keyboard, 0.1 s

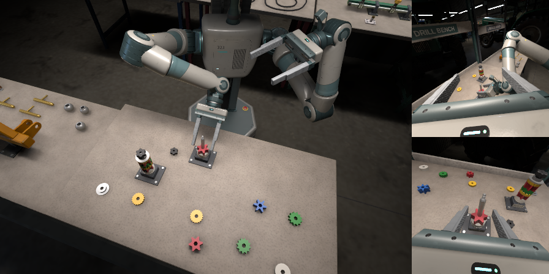R -10 768 477, -26 58 -77, -95 -1 31, 71. L 192 452 583, -90 26 -36, -37 -1 93, 128. Base. Camera 872, 0 83 56, 100 0 0

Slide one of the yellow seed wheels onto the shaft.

R> d1 r23 w3
